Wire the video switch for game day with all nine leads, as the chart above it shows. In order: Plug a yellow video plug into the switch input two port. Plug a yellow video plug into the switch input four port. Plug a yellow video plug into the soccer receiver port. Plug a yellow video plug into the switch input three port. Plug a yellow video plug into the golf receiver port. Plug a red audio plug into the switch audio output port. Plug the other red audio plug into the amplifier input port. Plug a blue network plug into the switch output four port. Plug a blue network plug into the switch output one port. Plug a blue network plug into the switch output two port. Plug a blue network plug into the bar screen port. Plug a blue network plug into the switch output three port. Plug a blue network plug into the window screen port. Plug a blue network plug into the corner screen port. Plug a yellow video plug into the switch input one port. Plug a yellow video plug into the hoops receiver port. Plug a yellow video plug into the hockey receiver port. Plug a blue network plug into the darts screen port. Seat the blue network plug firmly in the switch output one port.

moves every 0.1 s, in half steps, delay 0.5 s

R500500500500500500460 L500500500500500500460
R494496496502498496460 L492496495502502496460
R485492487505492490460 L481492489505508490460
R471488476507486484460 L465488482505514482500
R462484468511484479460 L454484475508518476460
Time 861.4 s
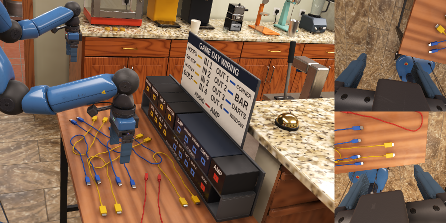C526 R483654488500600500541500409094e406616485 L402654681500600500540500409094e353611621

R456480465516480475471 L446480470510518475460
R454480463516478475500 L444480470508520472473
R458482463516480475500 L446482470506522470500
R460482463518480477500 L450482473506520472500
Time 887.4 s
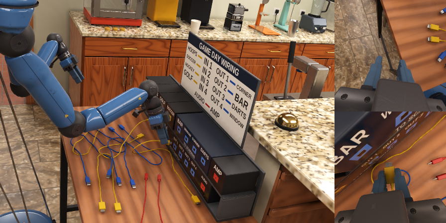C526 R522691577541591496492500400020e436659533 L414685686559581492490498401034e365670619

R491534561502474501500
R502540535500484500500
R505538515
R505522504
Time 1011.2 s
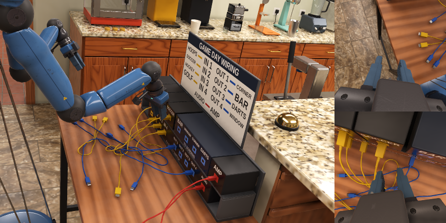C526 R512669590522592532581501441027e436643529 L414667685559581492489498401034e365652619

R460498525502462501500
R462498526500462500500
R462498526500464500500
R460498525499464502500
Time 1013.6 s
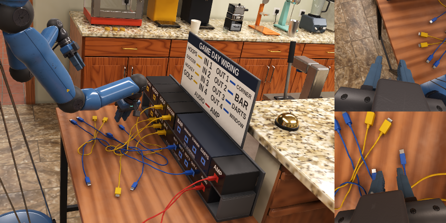C526 R472695616473592529578503562027e433640541 L414667685559581492489498401034e365652619

hold
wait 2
R517502517501500496500
R533508532502500494500
R525528535501500496500
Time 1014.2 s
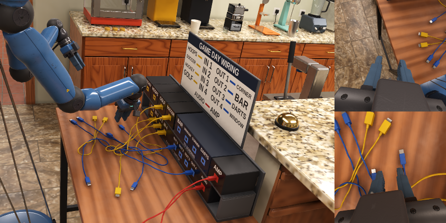C526 R473695616473592530579503562027e434640541 L414667685559581492489498401034e365652619

R509548531
R496552526501502498500
R488548519
R487542512
R492532510
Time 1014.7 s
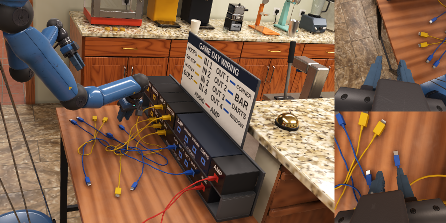C526 R477696621475592531579501562027e438635545 L414667685559581492489498401034e365652619

R496516505
hold
hold
R500500500500500500472
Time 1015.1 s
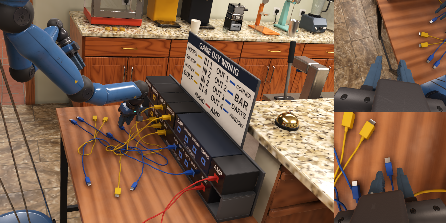C526 R476709626476592531579500561027e440631550 L414667685559581492489498401034e365652619

hold
hold
hold
hold
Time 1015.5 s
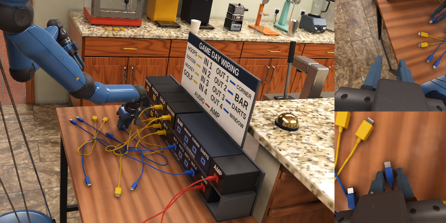C526 R475711627476592531579500561027e440631551 L414667685559581492489498401034e365652619

hold
hold
hold
R505476491
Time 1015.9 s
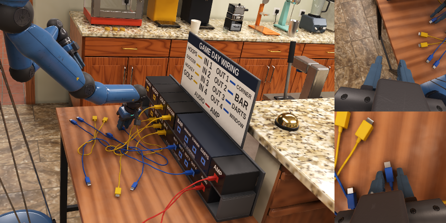C526 R475711627476592531579500561014e440630552 L414667685559581492489498401034e365652619

R511450483
R517428477
R521412474500502500500
R520400476500508500500
R517396479500512500500
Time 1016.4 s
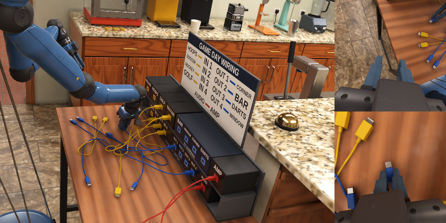C526 R475710627476592531579500561014e440631550 L414667685559581492489498401034e365652619

R517398477499518502500
R523406474499524502500
R529434468499530502500
R534466462500534500500
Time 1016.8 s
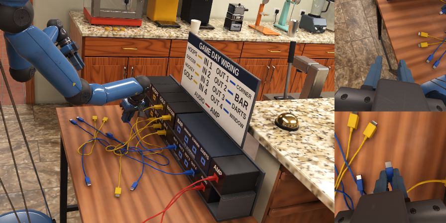C526 R480690621478592532581499559014e438636544 L414667685559581492489498401034e365652619

R535488458500536500500
R535496460500538500500
R535500460500538500500
R535500460500536500500
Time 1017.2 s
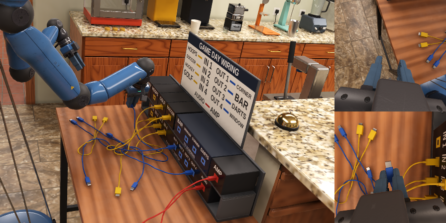C526 R484672616482592535589499546014e438637541 L414667685559581492489498401034e365652619

R535500460500536500500
R535500460500538500500
R535500458500538500500
R535500458500536500500
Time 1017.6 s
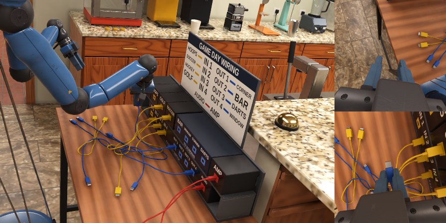C526 R492669607492592539598500520014e437640535 L414667685559581492489498401034e365652619

R535498460501536498500
R535498460498536499500
R533500459498536499500
R535500460500536500500
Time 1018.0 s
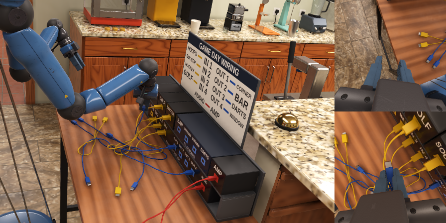C526 R499669598504592540600500491014e436643530 L414667685559581492489498401034e365652619

R535500458500538500500
R535498458501538498500
R535498458501536498500
R533500459500536500500
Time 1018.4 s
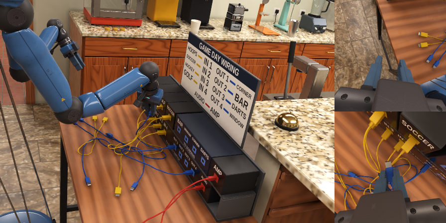C526 R508669588516592536592500460014e435644527 L414667685559581492489498401034e365652619

R533500459500536500500
R535500460498536499500
R535502458498538499500
R535510458500536500500
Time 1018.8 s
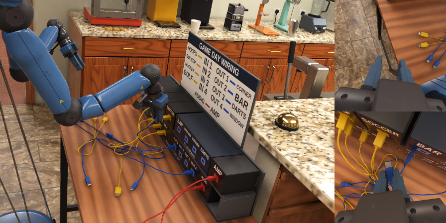C526 R516669579526591531577500436014e435644525 L414667685559581492489498401034e365652619

R533536465501530498500
R527560474501524498500
R519570484498516499500
R511572494498508499500
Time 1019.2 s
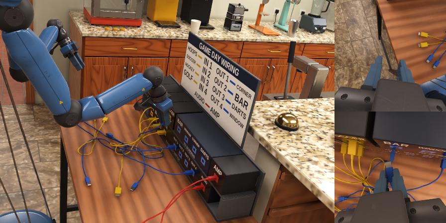C526 R523670571533591523558500419014e437644523 L414667685559581492489498401034e365652619

R507574498
R507572498500502500500
R507560498502502501500
R504544500
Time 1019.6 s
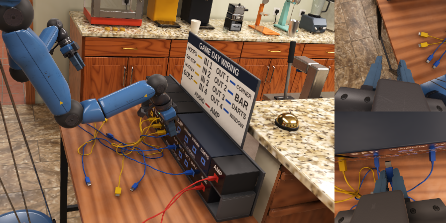C526 R530681564538591515539500408014e437644522 L414667685559581492489498401034e365652619

R502522501
hold
hold
hold
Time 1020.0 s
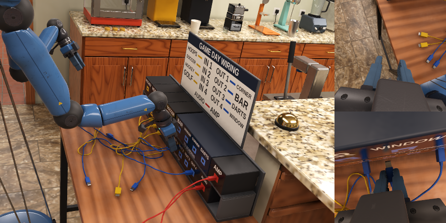C526 R532696563538591514537499407014e437644522 L414667685559581492489498401034e365652619

hold
R501502498500502500500
R504502500
R507500503
R509500504
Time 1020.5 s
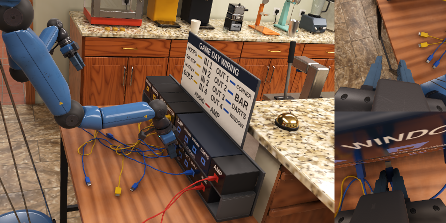C526 R532700563538591515537500407014e437644522 L414667685559581492489498401034e365652619

R511498504
R511498504
R511500504
R513500505
